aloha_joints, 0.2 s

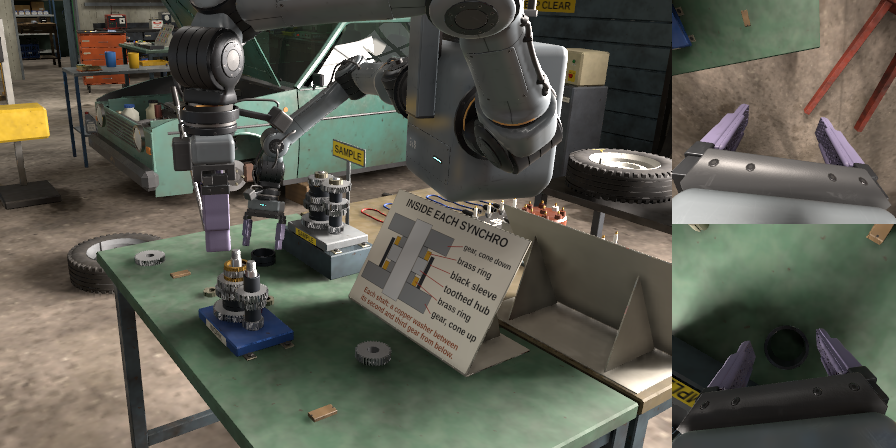R joints 61 88 -100 87 -41 19 -149, 341 -562 59, 17 30 -94, 86 -50 -1, 86. L joints 144 40 -139 95 -78 38 131, 500 343 446, 0 0 -100, 0 100 0, 94. Torso joints 552. Base. Camera 529 1131 732, -22 -92 -34, -97 22 1
[2.512, 0.690, -2.427, 1.653, -1.369, 0.659, 2.293, 1.00, 1.066, 1.539, -1.750, 1.512, -0.715, 0.330, -2.601, 0.92, 0.552, 0.000, 0.000, 0.000]

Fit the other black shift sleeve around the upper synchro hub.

[2.512, 0.690, -2.427, 1.653, -1.369, 0.659, 2.293, 1.00, 1.040, 1.514, -1.764, 1.490, -0.668, 0.329, -2.604, 0.92, 0.552, 0.000, 0.000, 0.000]
